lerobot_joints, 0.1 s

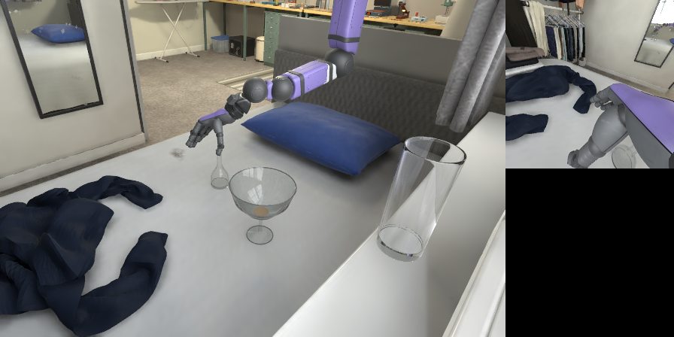R joints 9 -5 93 27 -42 49, 458 -158 226, 51 17 -84, 28 -96 -3, 93, tips 15 -8 122, 21 102 120, 4 103 123, -12 104 120, -28 100 99. Torso joints 533. Base. Camera 986 551 693, -62 -58 -53, -70 71 3
{"j1.pos": 9.3, "j2.pos": -5.5, "j3.pos": 93.3, "j4.pos": 27.3, "j5.pos": -41.6, "j6.pos": 49.4, "grip.pos": 100, "thumb_x.pos": 14.9, "thumb_y.pos": -8.4, "thumb_z.pos": 121.8, "index_x.pos": 21.2, "index_y.pos": 102.0, "index_z.pos": 119.5, "middle_x.pos": 3.7, "middle_y.pos": 103.3, "middle_z.pos": 123.0, "ring_x.pos": -12.1, "ring_y.pos": 104.3, "ring_z.pos": 119.8, "little_x.pos": -28.0, "little_y.pos": 100.3, "little_z.pos": 99.1, "t1.pos": 533.0, "forward.pos": 0.0, "left.pos": 0.0, "turn_left.pos": 0.0}

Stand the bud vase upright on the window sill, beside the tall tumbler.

{"j1.pos": 11.3, "j2.pos": -11.7, "j3.pos": 98.4, "j4.pos": 31.3, "j5.pos": -38.4, "j6.pos": 51.8, "grip.pos": 100, "thumb_x.pos": 15.0, "thumb_y.pos": -8.7, "thumb_z.pos": 121.7, "index_x.pos": 21.2, "index_y.pos": 102.0, "index_z.pos": 119.1, "middle_x.pos": 3.7, "middle_y.pos": 103.5, "middle_z.pos": 123.0, "ring_x.pos": -12.1, "ring_y.pos": 103.8, "ring_z.pos": 119.6, "little_x.pos": -27.9, "little_y.pos": 100.5, "little_z.pos": 99.1, "t1.pos": 533.0, "forward.pos": -0.2, "left.pos": 0.0, "turn_left.pos": 0.0}
